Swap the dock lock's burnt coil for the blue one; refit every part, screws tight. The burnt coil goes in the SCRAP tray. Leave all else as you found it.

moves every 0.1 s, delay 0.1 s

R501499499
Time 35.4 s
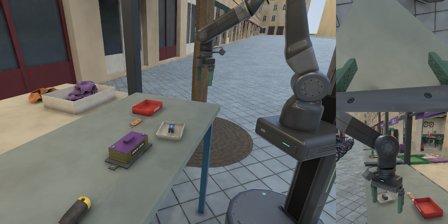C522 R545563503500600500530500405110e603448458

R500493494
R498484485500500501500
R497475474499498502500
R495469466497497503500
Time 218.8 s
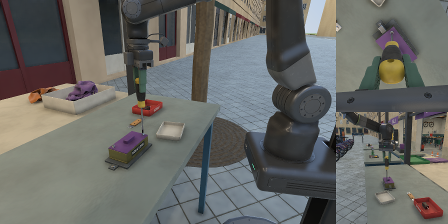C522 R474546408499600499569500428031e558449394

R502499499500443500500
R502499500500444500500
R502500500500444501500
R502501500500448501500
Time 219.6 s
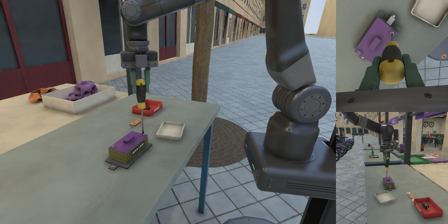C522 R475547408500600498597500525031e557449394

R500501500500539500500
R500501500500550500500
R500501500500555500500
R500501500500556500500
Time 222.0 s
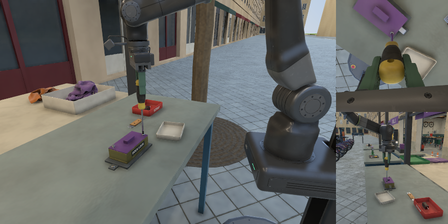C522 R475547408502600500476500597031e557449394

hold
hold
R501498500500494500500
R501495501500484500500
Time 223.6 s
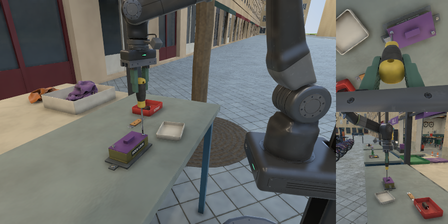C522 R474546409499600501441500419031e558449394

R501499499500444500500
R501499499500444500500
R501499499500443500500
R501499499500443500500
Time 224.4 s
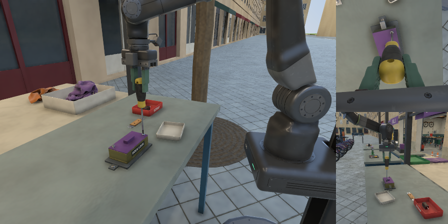C522 R474546408500600498593500463031e558449394

R502500500500443500500
R502501500500447500500
R502503500500469500500
R502504500500494501500
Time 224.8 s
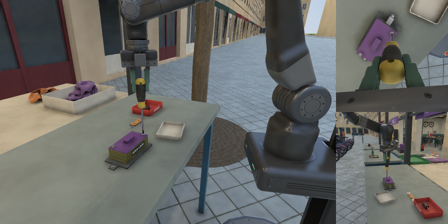C522 R475547408501600499595500532031e557449394

R501503500500513501500
R501501500500525500500
R500501500500539500500
R500501500500550500500
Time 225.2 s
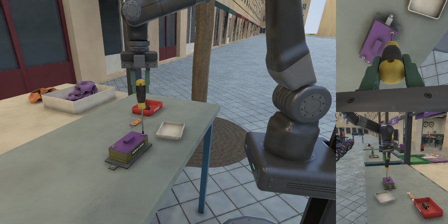C522 R474547408500600498600500497031e557449394

R500501500500555500500
R500501500500556500500
R500501501500556500500
R500501501500556500500
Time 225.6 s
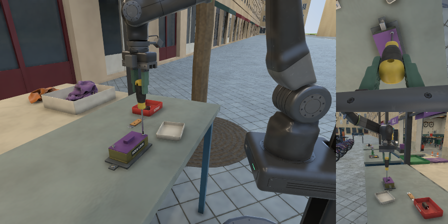C522 R474547408499600499566500425031e557449394

R501501501500557500500
R501501501500557501500
R501501501500556501500
R501501501500556500500
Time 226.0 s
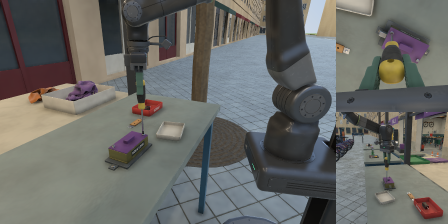C522 R474547408498600501488500401031e557449394

R501501501500557500500
R502501501500557501500
R502501501500556501500
R502501501500556501500
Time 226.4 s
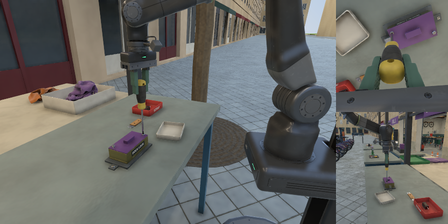C522 R474547409499600502418500443031e557449393

R502501501500556500500
R502501501500557500500
R502501500500557500500
R502501500500556500500
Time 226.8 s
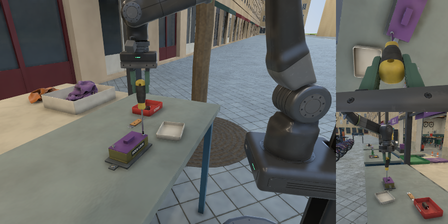C522 R475547409501600502403500523031e557449393

R502501500500556500500
R502501500500557500500
R502501499500557500500
R502501499500552500500
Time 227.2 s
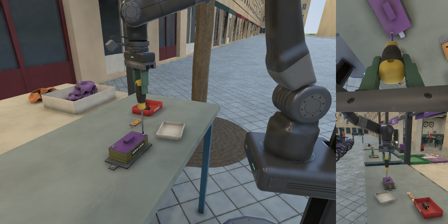C522 R475547409502600501452500588031e557449394

R501501499500533500500
R501501500
R501501500500503500500
hold
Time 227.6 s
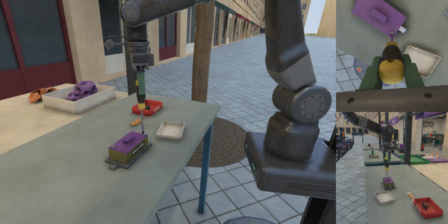C522 R475547408502600500478500598031e556449394

hold
R501497500500494500500
R501495500500484500500
R501495501500467500500
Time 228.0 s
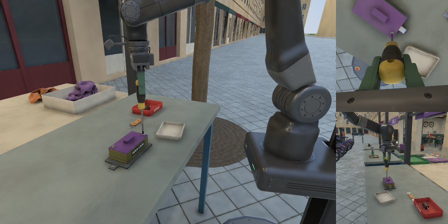C522 R475547408502600500471500596031e557449394

R501497501500452501500
R501498501500445501500
R501499501500444500500
R500499500500444500500
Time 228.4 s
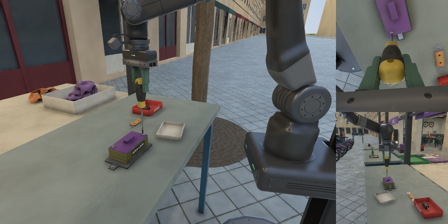C522 R475546409501600501410500544031e558449393

R500499500500444500500
R500499500500443500500
R500499500500443500500
R500499500500444500500
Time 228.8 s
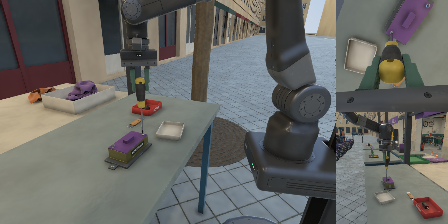C522 R474546409499600501408500461031e558449394

R501499500500444500500
R501499500500443500500
R501499499500443500500
R501499499500444500500
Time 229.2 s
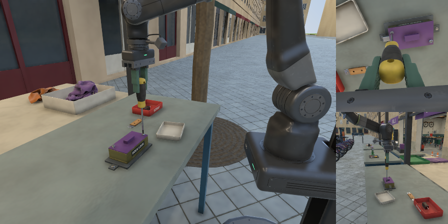C522 R474546409499600500470500405031e558449394

R501499499500444500500
R501499499500443500500
R501500499500443501500
R502500499500443501500
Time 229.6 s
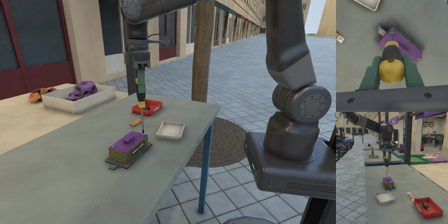C522 R474546408499600499552500415031e558449394

R502499499500443500500
R502498499500444500500
R502499500500444500500
R502500500500443500500
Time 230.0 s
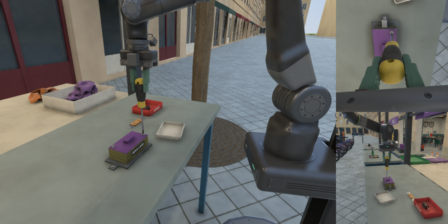C522 R474546408500600498596500473031e558449394

R502501500500447500500
R502503500500469501500
R502504500500494501500
R501502500500513500500
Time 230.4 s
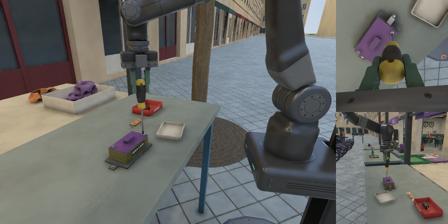C522 R475547408500600498595500531031e557449394

R500501500500525500500
R500501500500539500500
R500501500500550500500
R500501500500555500500
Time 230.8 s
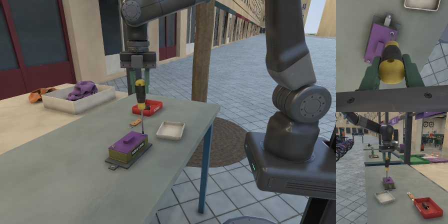C522 R474547408500600498599500487031e557449394

R500501500500556500500
R501501501500556500500
R501501501500556500500
R501501501500556500500
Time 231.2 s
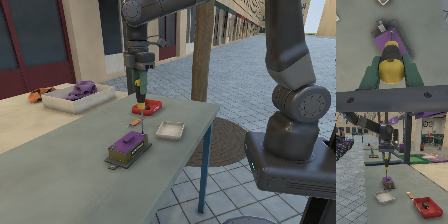C522 R474547408499600499549500413031e557449394

R501501501500556500500
R501501501500557500500
R501501501500557500500
R502501501500556500500
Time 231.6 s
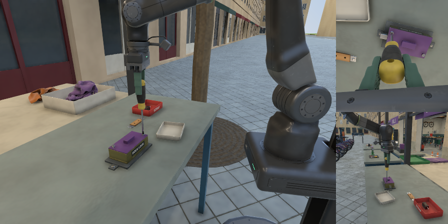C522 R474547409499600501467500406031e557449394

R502501501500556501500
R502501501500556501500
R502501501500556500500
R501501500500557500500
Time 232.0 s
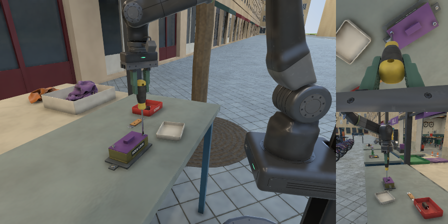C522 R474547409499600502408500461031e557449393

R502501500500557500500
R502501500500556501500
R502501500500556501500
R502501500500556500500
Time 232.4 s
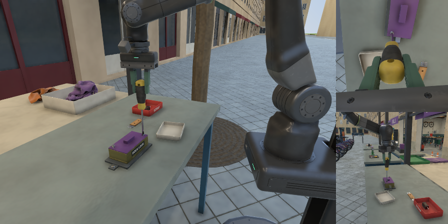C522 R475548409501600502405500532031e557449393

R501501500500556500500
R502501500500557501500
R502501499500553501500
R501501500500533500500
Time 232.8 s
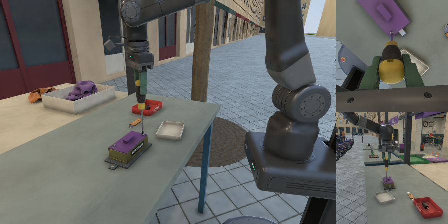C522 R475548408501600500469500595031e557449394

R500501500500512500500
R501501500
hold
R501500500500500500500
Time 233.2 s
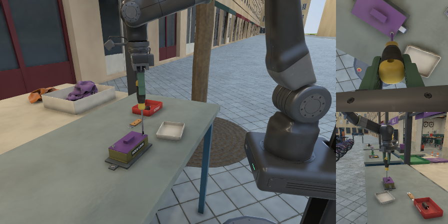C522 R475548408502600500478500598031e556449394

R501497500500494500500
R501494501500485500500
R501495501500470500500
R501498501500456500500
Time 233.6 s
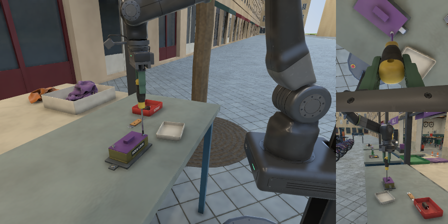C522 R475546409502600501462500593031e557449394

R501499500500449500500
R501498501500448500500
R500499501500448500500
R500499501500448500500
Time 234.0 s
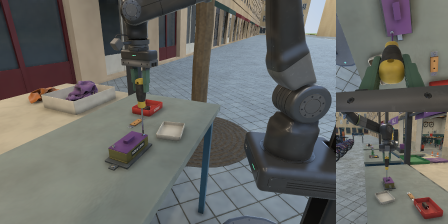C522 R475546409501600502405500531031e557449393

R500499500500448500500
R501499500500448500500
R501499500500448500500
R500499500500449500500
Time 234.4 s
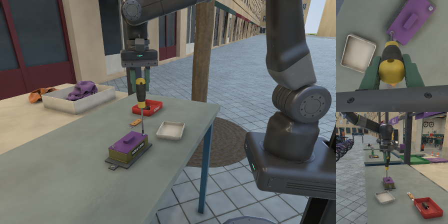C522 R474546409499600502411500455031e558449393

R500499499500449500500
R500499499500448500500
R501499499500448500500
R501499499500448500500
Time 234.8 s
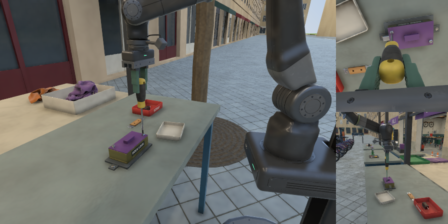C522 R474546408498600501469500405031e558449394

R501500499500448500500
R501501499500452500500
R502503500500472500500
R502504500500495500500
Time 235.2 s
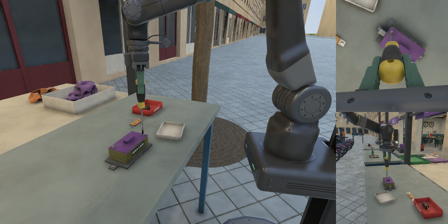C522 R474547408498600500532500405031e558449394

R501503500500512500500
R501501500500524500500
R501501501500539500500
R501501501500551500500
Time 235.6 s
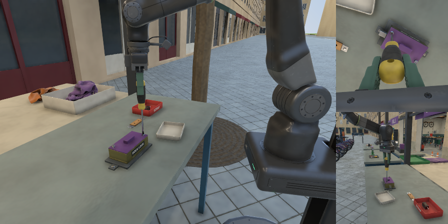C522 R474548408498600500497500400031e557449394

R501501501500555500500
R501501501500556500500
R502501501500556500500
R502501500500552500500
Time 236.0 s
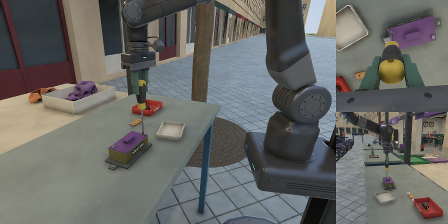C522 R474548409499600501425500434031e557449393

R502501500500533500500
R501501500500513500500
hold
hold
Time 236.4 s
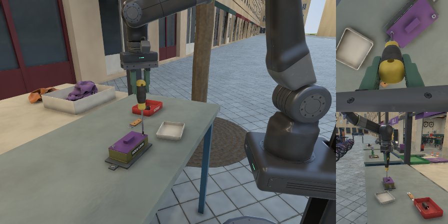C522 R474548409500600502410500457031e557449393

R501501500500520500500
R502501500500539501500
R502501500500545501500
R502501500500543500500
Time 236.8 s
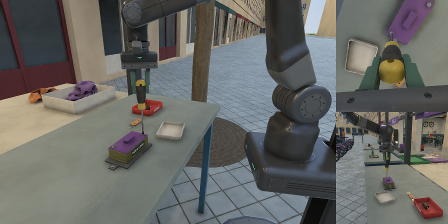C522 R475548409500600502400500499031e557449393

R501501500499528500500
hold
R501501501500505500500
hold
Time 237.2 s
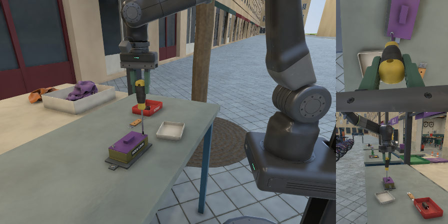C522 R475548409500600501402500520031e557449393

hold
R501499500500496500500
R501498500500490500500
R501494500500491500500
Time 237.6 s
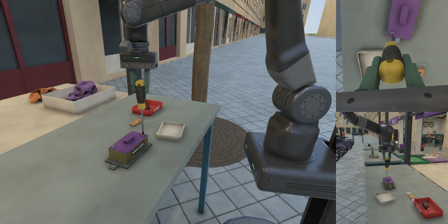C522 R474548409501600501401500515031e557449393

R501489500500494500500
R498487498500486500500
R494487495500473500500
R491489493500461500500
